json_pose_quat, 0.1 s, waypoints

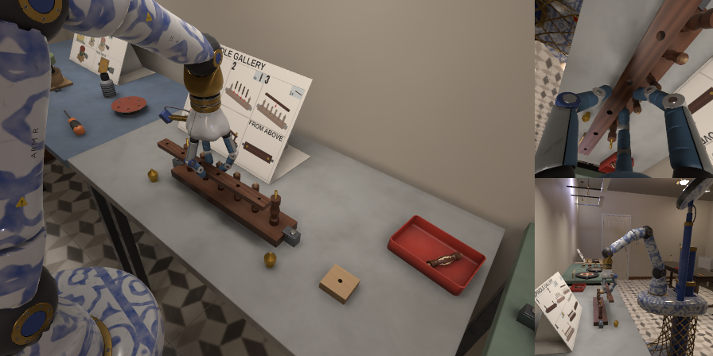R 471 155 143, -1 -1 -100, 99 10 -1, 33, tips 0 -28 147, 19 12 145, -20 12 145. Base. Camera 128 -358 616, 55 54 -64, 72 -70 3
{"arm": {"position": [0.471, 0.155, 0.143], "rotation": [0.000, -0.670, -0.743, 0.004], "gripper": 0.033, "thumb": [0.000, -0.028, 0.147], "index": [0.019, 0.012, 0.145], "middle": [-0.020, 0.012, 0.145]}, "base": [0.000, 0.000, 0.000]}

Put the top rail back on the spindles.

{"arm": {"position": [0.513, 0.155, 0.153], "rotation": [-0.001, -0.673, -0.740, 0.004], "gripper": 0.018, "thumb": [0.000, -0.020, 0.144], "index": [0.020, 0.007, 0.144], "middle": [-0.021, 0.008, 0.144]}}
